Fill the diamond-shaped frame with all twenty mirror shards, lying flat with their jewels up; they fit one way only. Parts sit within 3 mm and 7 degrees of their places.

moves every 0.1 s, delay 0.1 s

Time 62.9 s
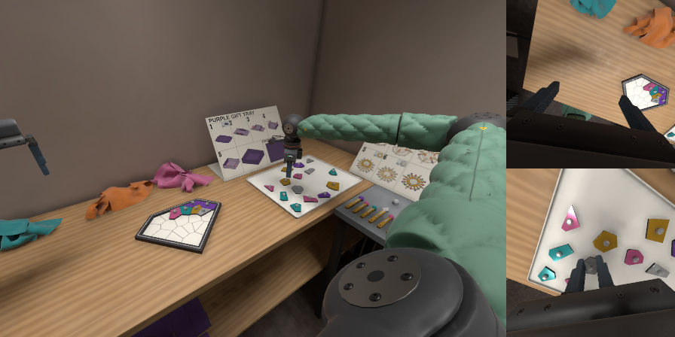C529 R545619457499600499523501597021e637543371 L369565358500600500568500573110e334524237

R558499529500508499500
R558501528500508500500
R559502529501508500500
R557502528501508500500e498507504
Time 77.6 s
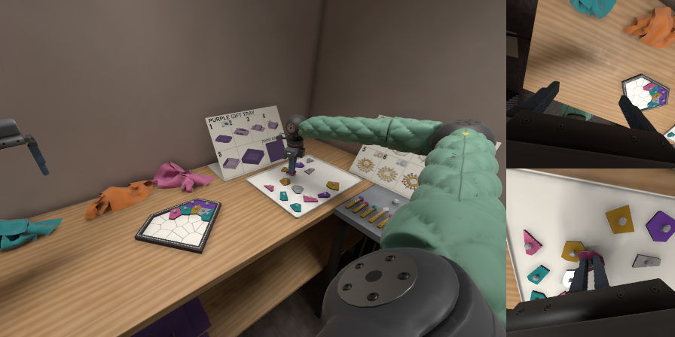C529 R547624469500600500556500583012e632549376 L369565358500600500568500573110e334524237

R451491464500512500500
R450492463499512500500
R448493463500511500500
R449494463500511500500
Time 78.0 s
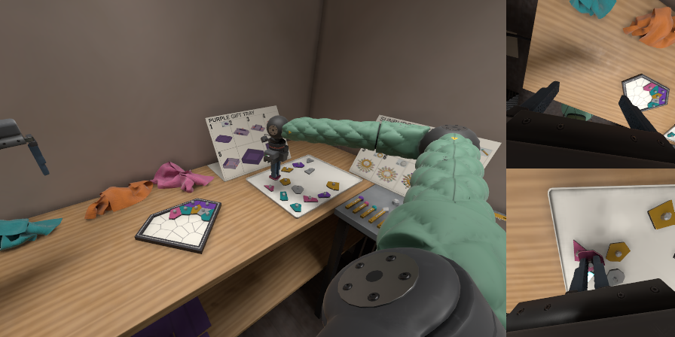C529 R525621455500600500569500572012e629553380 L369565358500600500568500573110e334524237

R448495463500511501500
R448496463500511501500
R448497463500511500500
R450498463499511500500e464531521
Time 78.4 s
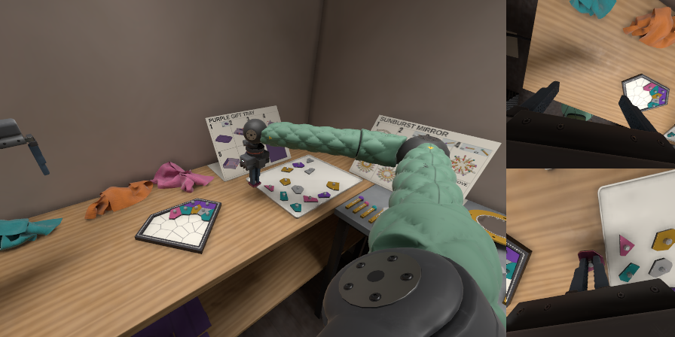C529 R503619440500600500580500560012e620563386 L369565358500600500568500573110e334524237

R449499462499511500500e460531521
R448498463500511500500e456531521
R448499463500511500500
R450500464500511500500
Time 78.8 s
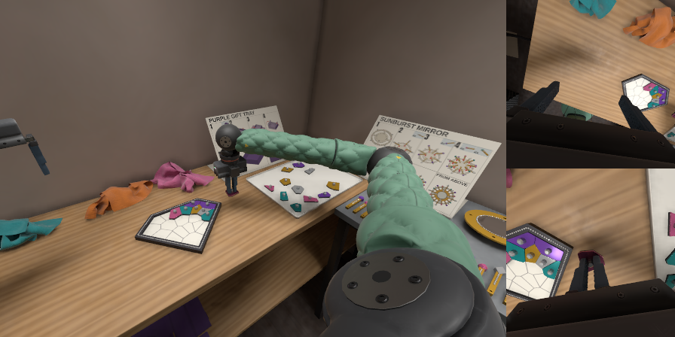C529 R481620424500600500589500546012e606574395 L369565358500600500568500573110e334524237

R452501465500512500500
R455502467500511500500
R460503471500510500500
R468504476500510500500
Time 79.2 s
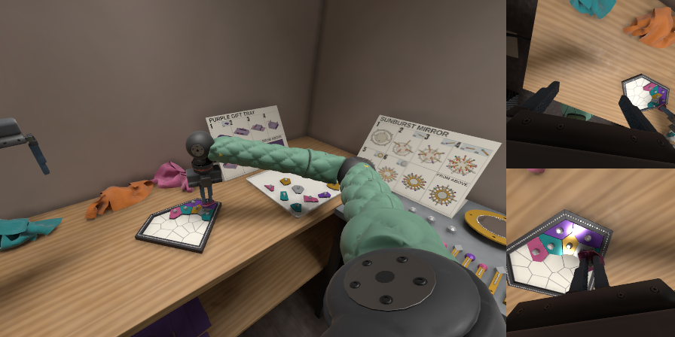C529 R461621411500600500595500530012e587586401 L370565358500600500568500573110e335524237

R478506483500508501500
R486506488500506501500
R493506493
R498505497
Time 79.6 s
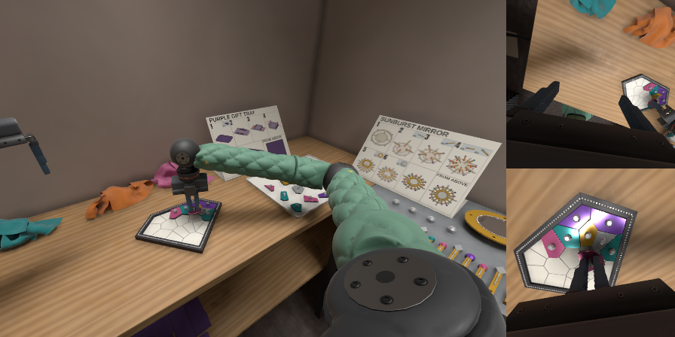C529 R452624404500600499598500520012e576592403 L370565358500600500568500573110e335524237

R500503499
R500501499
hold
R500499499
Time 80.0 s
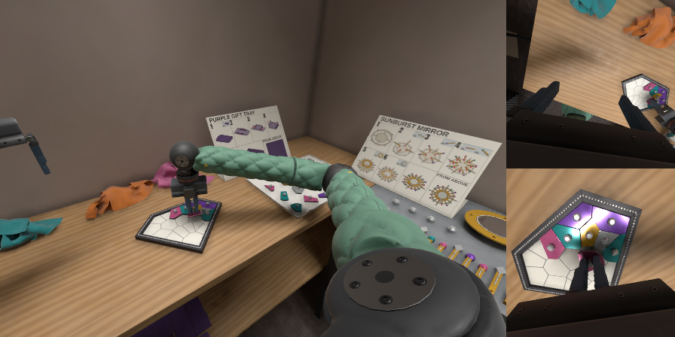C529 R452626404500600499598500520012e576593403 L370565358500600500568500573110e335524237

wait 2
R500503498
R500508497
R500510498
R500508499
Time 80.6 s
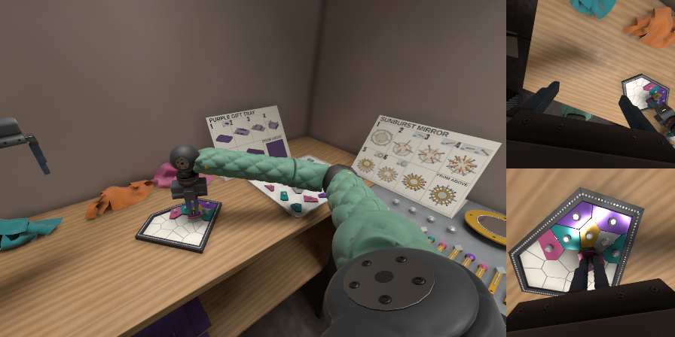C529 R452628404500600499598500520012e576594403 L370565358500600500568500573110e335524237

R500505500
R501503500
hold
hold
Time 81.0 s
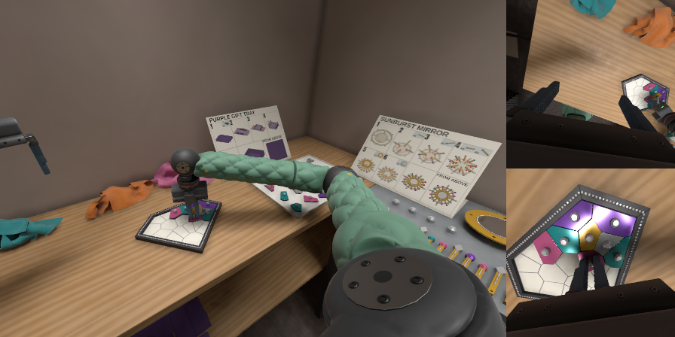C529 R452631404500600499598501520012e577595402 L370565358500600500568500573110e335524237

R500499499
hold
R500499499500500500510
R500499499500500500509
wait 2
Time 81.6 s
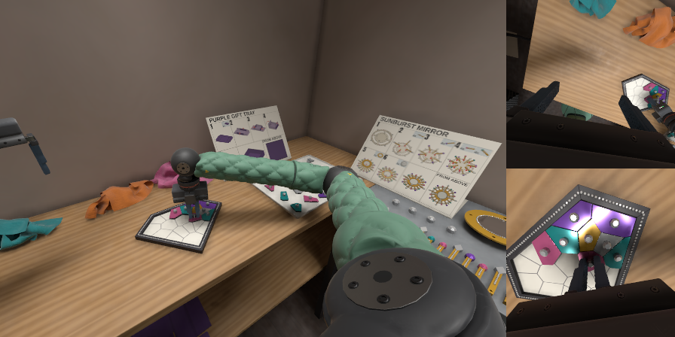C529 R452631405500600499598500520022e577595402 L370565358500600500568500573110e335524237

R500497499
R500492499
R501487499
R507482503500501500500
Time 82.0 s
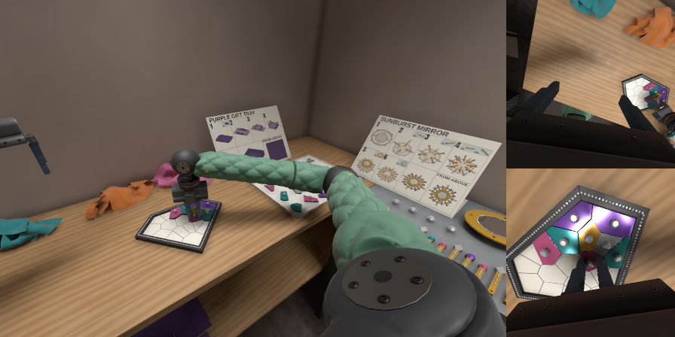C529 R452630405500600499598500520021e576595402 L370565358500600500568500573110e335524237

R514480508
R525482516500502500500
R535485523
R543488529500502500500
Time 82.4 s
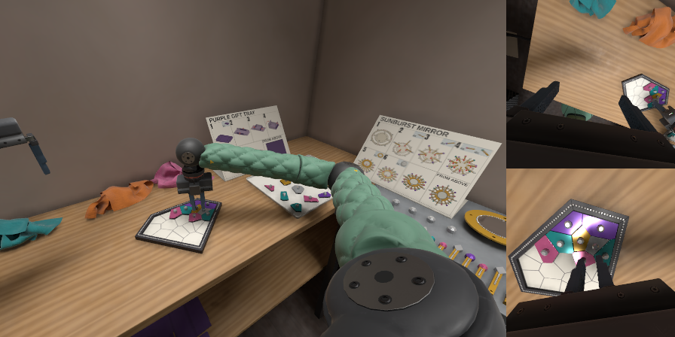C529 R458624408500600499598500518021e582590402 L370565358500600500568500573110e335524237

R546490530501503500500
R546493530
R545494530500502500500
R546494531500503500500
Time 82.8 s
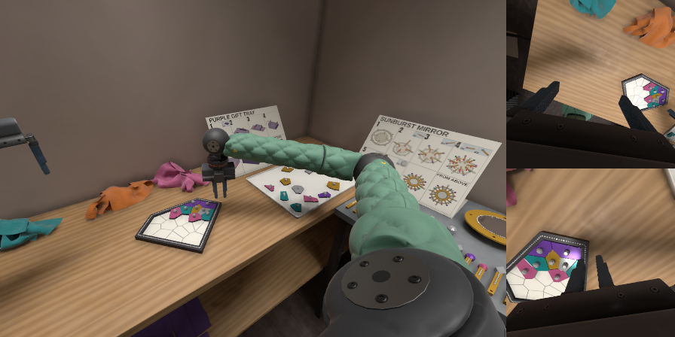C529 R476620421500600500599500515021e600580397 L370565358500600500568500573110e335524237

R547496531500503499500
R546497530500502499500
R547498530500502500500
R547498531501502500500
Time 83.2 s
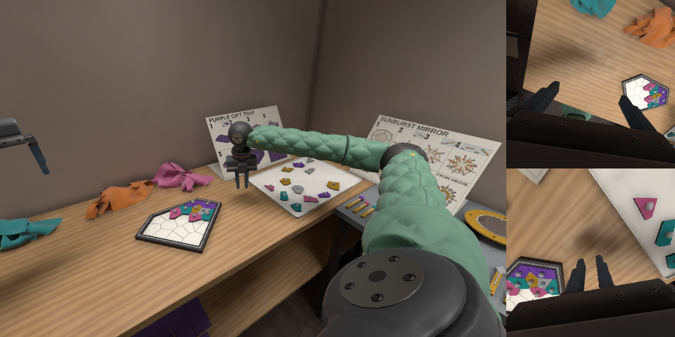C529 R496619434500600499599500511021e614569390 L370565358500600500568500573110e334524237

R547499531501503500500
R546500531500503500500
R546501530500502500500
R546502530501502500500
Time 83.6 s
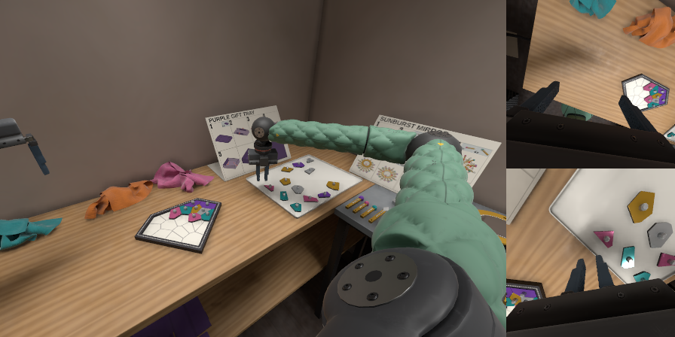C529 R516619448500600499600500507021e625558383 L369565358500600500568500573110e334524237

R546503530501503500500
R541506526
R533507521500502500500
R522509514
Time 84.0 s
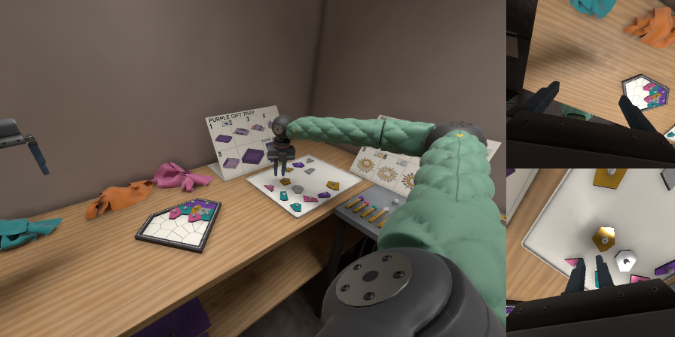C529 R535622460500600500600500504021e630550378 L369565358500600500568500573110e334524237

R513511508501501499500
R505508502501501499500
R502505500
hold
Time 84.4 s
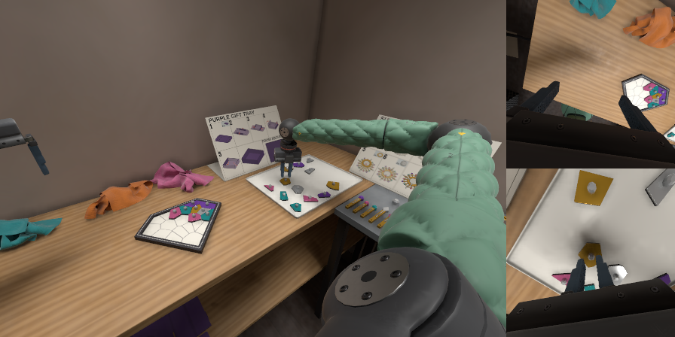C529 R541627465500600499600500502021e631549377 L369565358500600500568500573110e334524237

hold
hold
R500504498
R500510498500499500500
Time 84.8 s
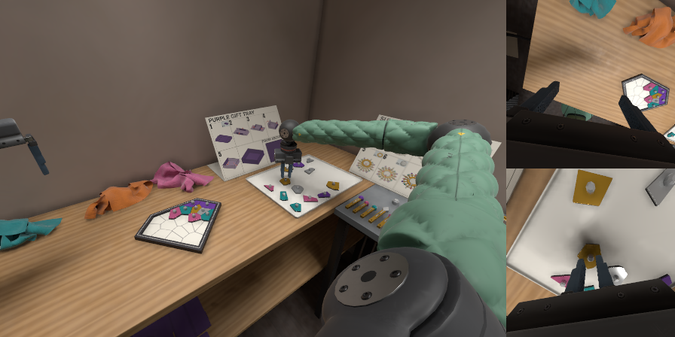C529 R541628465500600500600500502021e631550377 L369565358500600500568500573110e334524237

R500511499
R500507499
hold
hold
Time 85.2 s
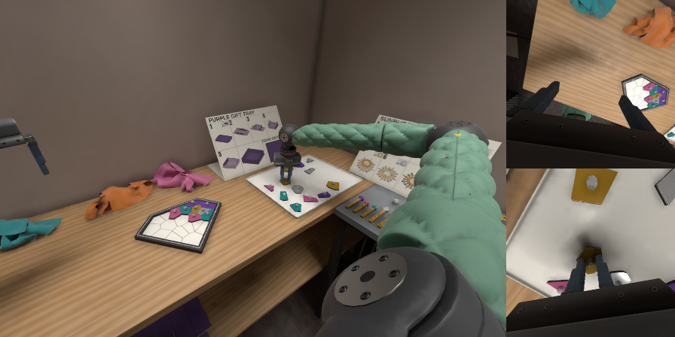C529 R541632465500600499600500503021e630551378 L369565358500600500568500573110e334524237

R500498499500500500480
hold
hold
hold
hold
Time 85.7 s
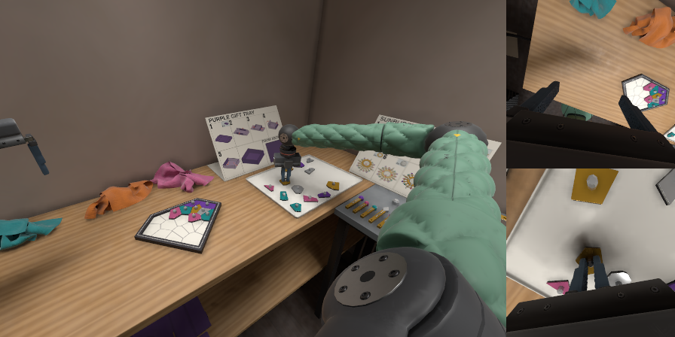C529 R541632465500600499600500503012e630551378 L369565358500600500568500573110e334524237

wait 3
R501493498
R500488498
R494482495
R487480490500499500500
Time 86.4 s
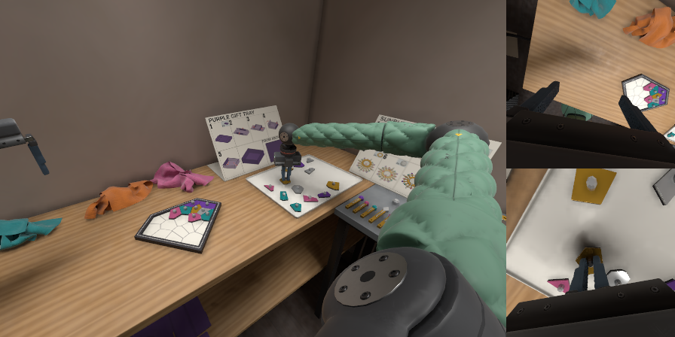C529 R541631465500600499600500503012e631550378 L369565358500600500568500573110e334524237

R476482483
R466485477500498500500
R457487472
R452489469500498500500
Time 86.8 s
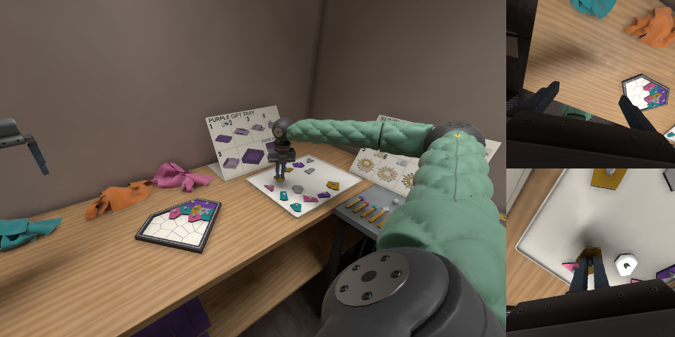C529 R532624459500600499600500505012e629552379 L369565358500600500568500573110e334524237

R449491466500497500500
R446492464e472530521
R446493464500498501500
R444494464500498501500
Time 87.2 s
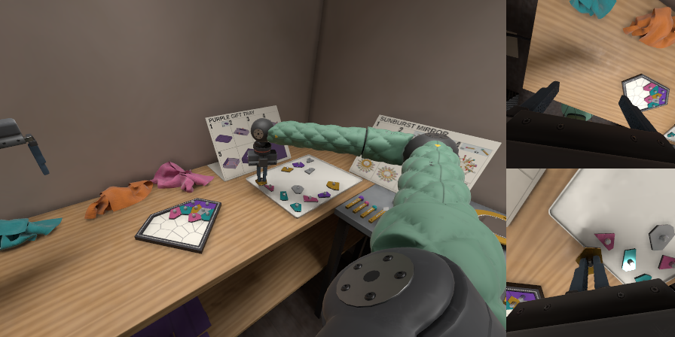C529 R510621445501600500600499508012e622562385 L369565358500600500568500573110e334524237

R445497463500498500500
R446497464500497500500
R446497463
R447498464500498500500
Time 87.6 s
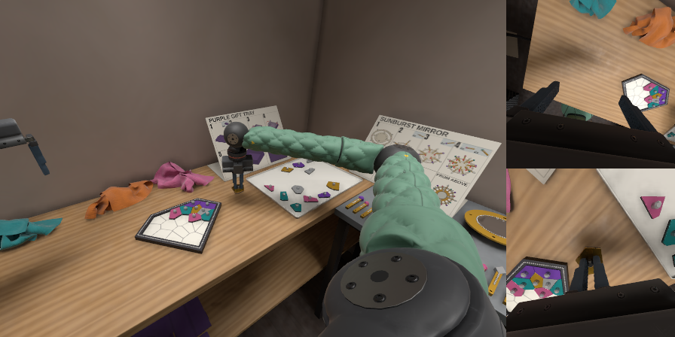C529 R487619431500600500599500511012e607574394 L369565358500600500568500573110e334524237

R446499464500498500500
R447499465500498500500
R449501465500497500500
R451502467
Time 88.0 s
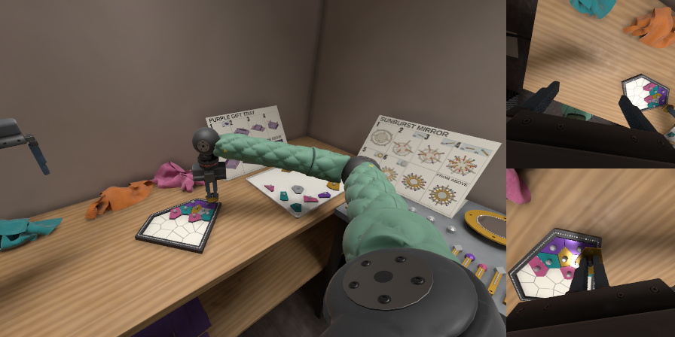C529 R464620416500600500599500514012e587586401 L370565358500600500568500573110e335524237

R458504472500498501500
R466504477500498501500
R477505484
R485507488500499500500e480508501
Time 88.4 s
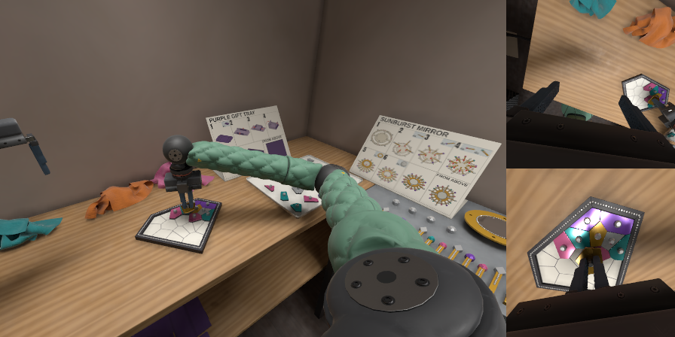C529 R446622405500600500598500517012e569595404 L370565358500600500568500573110e335524237

R492507494500499500500
R498504497
R500503499
R501501499
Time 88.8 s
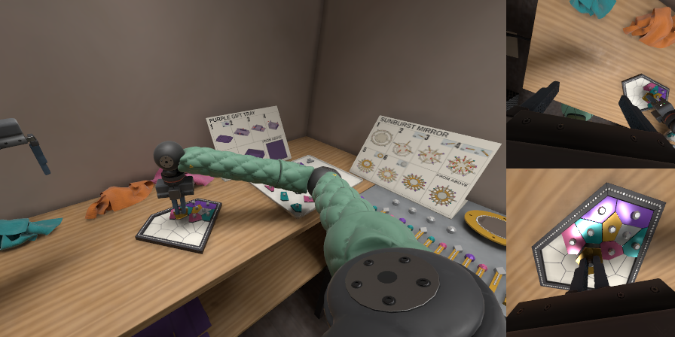C529 R441625402500600500598500519012e565597405 L370565358500600500568500573110e335524237

R500500499
hold
hold
hold
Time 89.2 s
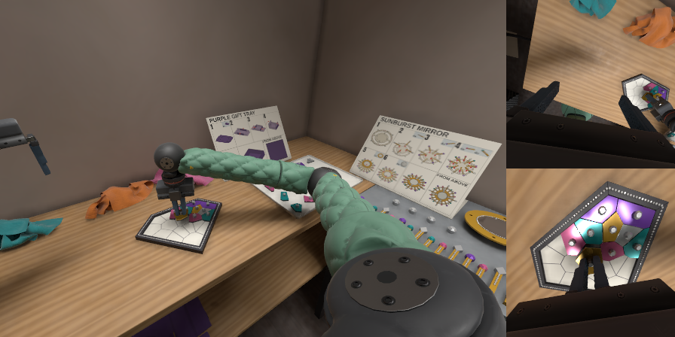C529 R441626402500600500598500519012e565597405 L370565358500600500568500573110e335524237

R500503497
R500508497
R500510497
R500508499
R500505500
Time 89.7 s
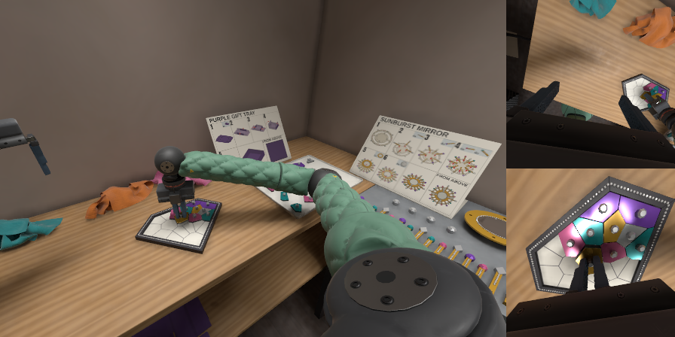C529 R441629402500600500598500519012e565598404 L370565358500600500568500573110e335524237

R501503501
R501501500
hold
hold
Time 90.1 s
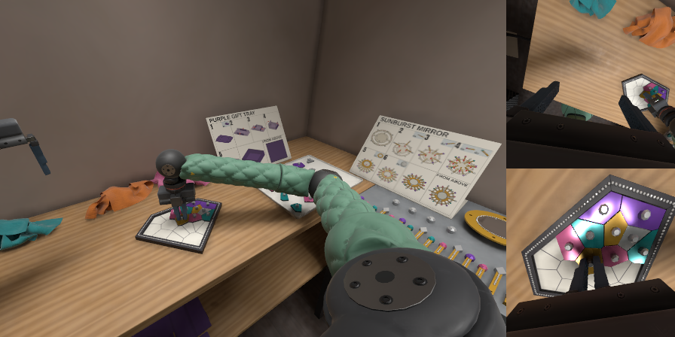C529 R441631402500600500598500519012e566599404 L370565358500600500568500573110e335524237

hold
R500498499500500500510
R500498499500500500509
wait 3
R500493498
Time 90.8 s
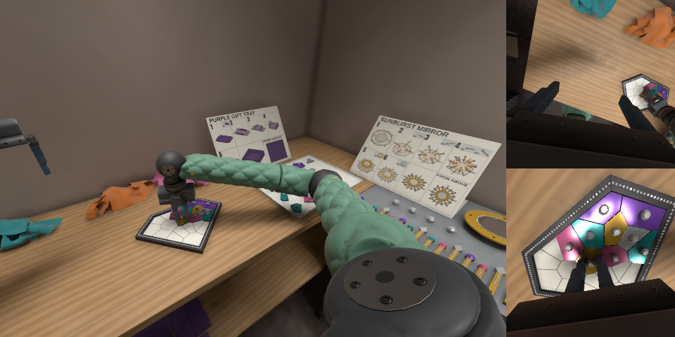C529 R441631402500600500598500519021e566599404 L370565358500600500568500573110e335524237

R502487499
R507483505500501500500
R515482511
R525485519500502500500
